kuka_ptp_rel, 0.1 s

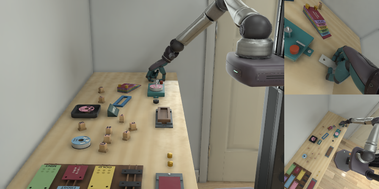R joints 88 74 37 76 -3 20 -69, 402 -483 -4, 0 0 -100, 99 -14 0, 14, tips 17 26 107, 17 65 108, 6 43 74, -10 40 66, -21 39 59. Torso joints 731. Base. Camera 580 1262 516, -5 -95 -32, -100 6 -1

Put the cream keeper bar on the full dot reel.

PTP_REL {A1 0.06, A2 -0.13, A3 0.01, A4 0.16, A5 0.01, A6 -0.03, A7 0.02}
GRIP(9.2)
